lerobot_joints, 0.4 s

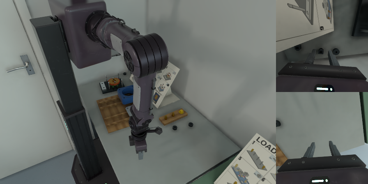R joints 40 104 -126 120 -6 -19 -72, 66 -425 835, 0 0 -100, -41 -91 0, 48. L joints 9 1 10 77 7 -85 54, 485 302 802, 0 0 -100, -95 32 0, 42. Torso joints 853. Base. Camera -214 -849 1590, 43 66 -61, 83 -56 -2
{"right_j1.pos": 40.4, "right_j2.pos": 104.0, "right_j3.pos": -125.7, "right_j4.pos": 120.1, "right_j5.pos": -5.5, "right_j6.pos": -19.4, "right_j7.pos": -72.2, "right_grip.pos": 43, "left_j1.pos": 8.5, "left_j2.pos": 0.8, "left_j3.pos": 10.2, "left_j4.pos": 76.8, "left_j5.pos": 6.7, "left_j6.pos": -85.4, "left_j7.pos": 54.3, "left_grip.pos": 38, "t1.pos": 853.5, "forward.pos": 0.0, "left.pos": 0.0, "turn_left.pos": 0.0}

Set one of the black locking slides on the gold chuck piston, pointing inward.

{"right_j1.pos": 40.4, "right_j2.pos": 104.0, "right_j3.pos": -125.7, "right_j4.pos": 120.1, "right_j5.pos": -5.5, "right_j6.pos": -19.4, "right_j7.pos": -72.2, "right_grip.pos": 43, "left_j1.pos": 7.8, "left_j2.pos": 1.7, "left_j3.pos": 8.8, "left_j4.pos": 76.6, "left_j5.pos": 7.3, "left_j6.pos": -83.2, "left_j7.pos": 55.0, "left_grip.pos": 38, "t1.pos": 853.5, "forward.pos": 0.1, "left.pos": 0.0, "turn_left.pos": 0.0}
